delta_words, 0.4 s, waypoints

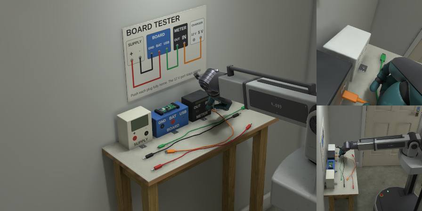R 193 991 1870, -27 93 24, 82 10 56, 8, tips 17 29 104, 18 66 105, 7 37 87, -9 31 78, -18 32 70. Base. Camera 1041, -2 46 89, 100 4 0

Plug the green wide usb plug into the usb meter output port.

R right 31 up 15 away 12 tipnear 3 cw 14 tipright 1 open 3t500498500i500503500m500500500r500500499l501500500
